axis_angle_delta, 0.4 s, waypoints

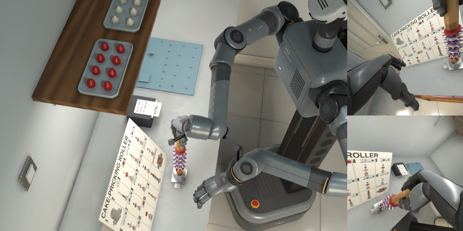R 589 93 1114, 0 9 -100, 9 -99 -9, 25, tips 16 25 124, 25 67 125, 6 66 124, -13 42 57. L 529 301 1049, 1 0 -100, -100 0 -1, 96, tips 17 13 122, 29 -106 123, 6 -107 125, -18 -107 121. Base. Camera 841 835 2437, -16 -53 -83, -96 28 1

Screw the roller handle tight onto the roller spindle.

right position: 0.0 0.0 -0.2; rotation: 0.12 0.02 0.99 5.3; gripper: 3.5; thumb: 0.0 -0.6 0.0; index: 0.1 0.7 0.0; middle: 0.0 0.7 0.0; ring: 0.0 0.0 0.2
left position: 0.0 0.0 0.0
base: 0.0 0.0 0.0
